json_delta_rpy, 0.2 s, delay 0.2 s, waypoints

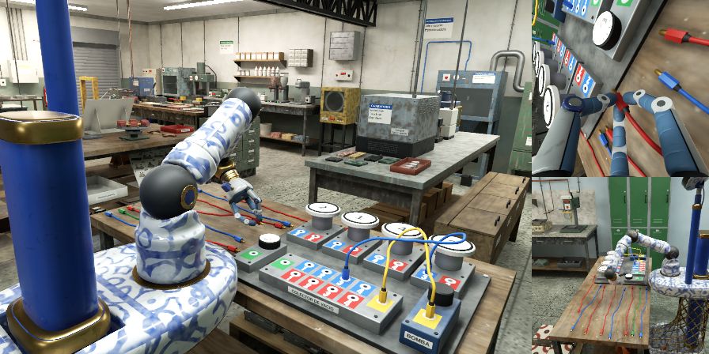R 468 123 919, -4 -74 -67, 3 67 -75, 10, tips 0 -14 143, 12 6 144, -11 4 145. Base. Camera -370 -605 1363, 74 62 -26, 64 -76 3

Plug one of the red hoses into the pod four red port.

{"arm": {"position": {"x": -0.6, "y": -30.9, "z": 33.2}, "rotation": {"roll": -0.1, "pitch": 0.0, "yaw": -0.1}, "grip": 0.04, "thumb": {"thumb_x": 0.0, "thumb_y": 13.2, "thumb_z": -7.7}, "index": {"index_x": -25.5, "index_y": -11.0, "index_z": -18.0}, "middle": {"middle_x": 27.2, "middle_y": -10.9, "middle_z": -19.2}}, "base": {"forward": -0.2, "left": 0.0, "turn_left": 0.0}}
